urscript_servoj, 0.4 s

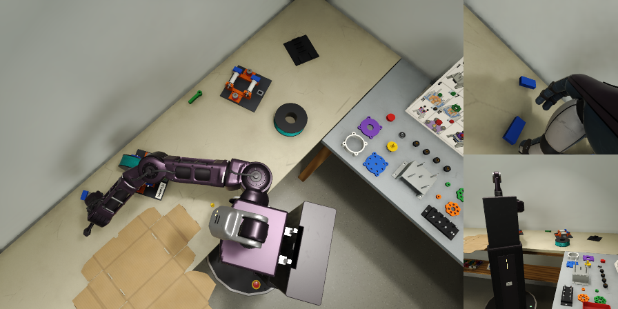R joints 88 -1 -120 57 64 -66 101, 629 18 74, 0 0 -100, 89 -46 0, 51, tips 12 7 105, 20 71 106, 5 71 105, -8 34 55, -18 33 50. Torso joints 691. Base. Camera 80 50 1305, 8 -28 -96, -97 -25 -1
servoj([1.5385, -0.0239, -2.0859, 0.9962, 1.1238, -1.1477, 1.7624])
rq_move(93)
set_thumb([0.012, 0.007, 0.105])
set_index([0.020, 0.071, 0.106])
set_middle([0.005, 0.071, 0.105])
set_ring([-0.008, 0.034, 0.055])
set_little([-0.018, 0.033, 0.050])
set_torso([0.691])
set_base([0.000, 0.000, 0.0000])

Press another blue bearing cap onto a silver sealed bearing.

servoj([1.5211, -0.0238, -2.0802, 0.9856, 1.1078, -1.1446, 1.7615])
rq_move(92)
set_index([0.020, 0.072, 0.106])
set_middle([0.005, 0.072, 0.105])
set_ring([-0.009, 0.035, 0.054])
set_base([0.000, 0.000, 0.0001])
